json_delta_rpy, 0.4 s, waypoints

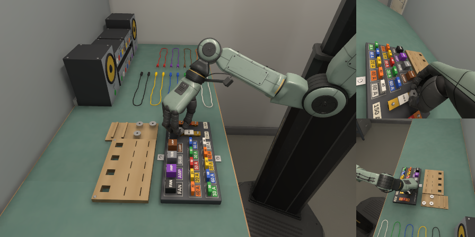R 202 -477 54, 0 0 -100, 89 -47 0, 17, tips 20 38 148, 31 73 150, 8 75 149, -13 49 79. Base. Camera 692 -287 525, -72 -29 -63, -39 92 2

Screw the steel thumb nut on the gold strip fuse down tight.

{"arm": {"position": {"x": -0.2, "y": 0.2, "z": -0.1}, "rotation": {"roll": 0.0, "pitch": 0.0, "yaw": -8.3}, "grip": 0.00, "thumb": {"thumb_x": 3.6, "thumb_y": 33.2, "thumb_z": -13.5}, "index": {"index_x": -2.7, "index_y": -16.0, "index_z": -6.8}, "middle": {"middle_x": -1.0, "middle_y": -15.8, "middle_z": -6.9}, "ring": {"ring_x": 0.0, "ring_y": 0.0, "ring_z": -5.1}}, "base": {"forward": -0.1, "left": 0.0, "turn_left": 0.0}}
